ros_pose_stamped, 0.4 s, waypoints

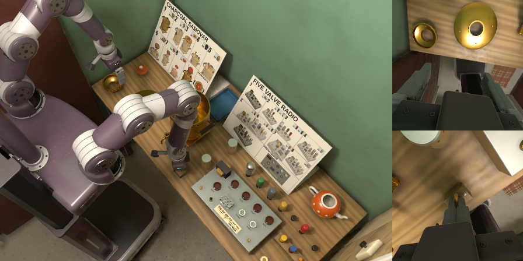R 301 -270 56, 0 0 -100, -69 -72 0, 5. L 403 138 263, 1 0 -100, -22 -97 0, 94. Base. Camera -96 -703 1483, 36 30 -88, 62 -78 -2
right_pose: {position: {x: 0.3009, y: -0.2698, z: 0.0559}, orientation: {x: -0.929, y: 0.371, z: 0.002, w: 0.000}}
right_gripper: {position: 0.0050}
left_pose: {position: {x: 0.4026, y: 0.1384, z: 0.2634}, orientation: {x: 0.994, y: -0.112, z: 0.003, w: 0.002}}
left_gripper: {position: 0.0940}
base: {forward: 0.0000, left: 0.0000, turn_left: 0.000}

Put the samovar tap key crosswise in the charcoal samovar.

right_pose: {position: {x: 0.3019, y: -0.2681, z: 0.0836}, orientation: {x: -0.925, y: 0.379, z: 0.003, w: 0.001}}
right_gripper: {position: 0.0000}
left_pose: {position: {x: 0.4027, y: 0.1384, z: 0.2634}, orientation: {x: 0.994, y: -0.112, z: 0.003, w: 0.002}}
